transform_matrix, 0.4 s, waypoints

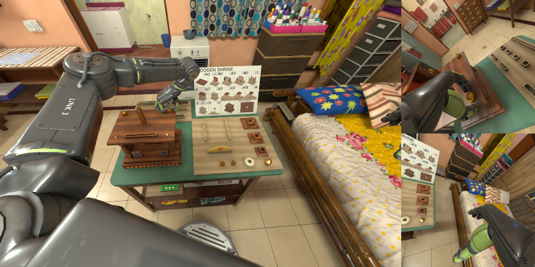R 410 -321 1182, 0 0 -100, 96 -26 0, 96, tips 15 -12 123, 21 106 124, 4 106 125, -13 107 122, -28 104 102. L 535 322 982, 0 0 -100, 41 -91 0, 37, tips 15 -21 124, 24 -73 125, 6 -73 125, -10 -40 66, -22 -39 60. Base. Head 18 50. Camera 97 23 1417, 61 20 -77, 31 -95 0
right matrix: 0.264 0.964 -0.004 0.410 0.964 -0.264 0.003 -0.321 0.002 -0.005 -1.000 1.182; gripper: 0.096; thumb: 0.015 -0.012 0.123; index: 0.021 0.106 0.124; middle: 0.004 0.106 0.125; ring: -0.013 0.107 0.122; little: -0.028 0.104 0.102
left matrix: 0.911 0.412 0.000 0.535 0.412 -0.911 0.002 0.322 0.001 -0.001 -1.000 0.982; gripper: 0.037; thumb: 0.015 -0.021 0.124; index: 0.024 -0.073 0.125; middle: 0.006 -0.073 0.125; ring: -0.010 -0.040 0.066; little: -0.022 -0.039 0.060
base: 0.000 0.000 0.000
head: 0.314 0.874

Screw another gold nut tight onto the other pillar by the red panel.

right matrix: 0.264 0.964 -0.004 0.410 0.964 -0.264 0.002 -0.321 0.001 -0.004 -1.000 1.182
left matrix: 0.912 0.411 0.000 0.535 0.411 -0.912 0.001 0.323 0.001 -0.001 -1.000 0.982; gripper: 0.028; thumb: 0.015 -0.030 0.123; index: 0.024 -0.069 0.125; middle: 0.007 -0.069 0.124; ring: -0.010 -0.040 0.065; little: -0.021 -0.039 0.059
